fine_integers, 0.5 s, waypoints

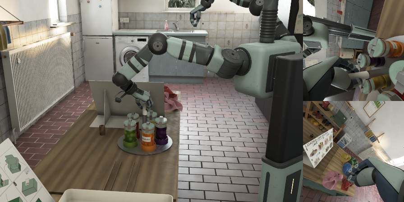R 594 -49 566, 0 0 -100, 83 55 0, 0, tips 13 35 104, 20 42 105, 5 42 106, -8 35 51. L 405 414 203, 33 -35 -87, 71 71 -2, 14, tips 13 -25 104, 19 -51 104, 5 -53 105, -9 -36 47. Base. Camera -842 1188 720, 80 -52 -31, -55 -84 0
59397,-4855,56568,14871,27631,-20,0,1259,3501,10439,2007,4154,10514,548,4151,10551,-835,3482,5079,40484,41412,20306,10108,24651,-2857,1407,1262,-2492,10413,1916,-5061,10448,537,-5258,10510,-905,-3650,4660,0,0,0

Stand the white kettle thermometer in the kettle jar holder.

59375,-4889,56565,14873,27631,-18,0,1343,3871,10301,1894,3986,10492,528,3966,10468,-834,3490,5080,40509,41386,19799,10104,24654,-2849,17,1445,-4387,9762,1814,-4197,10138,535,-4394,10146,-904,-3657,4662,27,3,-1
